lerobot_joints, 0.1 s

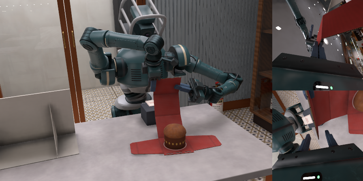R joints 132 14 -122 76 -23 100 147, 401 -62 226, -47 7 -88, 87 -13 -47, 50. L joints 49 54 -60 114 8 36 -80, 411 50 205, 6 -93 37, 86 -14 -50, 1. Torso joints 255. Base. Camera 1455 -385 571, -92 22 -32, 25 97 -6
{"right_j1.pos": 131.6, "right_j2.pos": 14.1, "right_j3.pos": -122.4, "right_j4.pos": 75.7, "right_j5.pos": -22.7, "right_j6.pos": 100.3, "right_j7.pos": 147.1, "right_grip.pos": 45, "left_j1.pos": 49.0, "left_j2.pos": 54.3, "left_j3.pos": -59.8, "left_j4.pos": 114.4, "left_j5.pos": 7.9, "left_j6.pos": 36.4, "left_j7.pos": -80.3, "left_grip.pos": 1, "t1.pos": 255.5, "forward.pos": 0.0, "left.pos": 0.0, "turn_left.pos": 0.0}

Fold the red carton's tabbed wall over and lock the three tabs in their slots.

{"right_j1.pos": 133.2, "right_j2.pos": 20.1, "right_j3.pos": -125.2, "right_j4.pos": 80.0, "right_j5.pos": -26.8, "right_j6.pos": 99.6, "right_j7.pos": 143.8, "right_grip.pos": 82, "left_j1.pos": 54.4, "left_j2.pos": 53.4, "left_j3.pos": -63.6, "left_j4.pos": 113.3, "left_j5.pos": 9.2, "left_j6.pos": 31.3, "left_j7.pos": -71.0, "left_grip.pos": 0, "t1.pos": 255.1, "forward.pos": -0.1, "left.pos": 0.0, "turn_left.pos": 0.0}
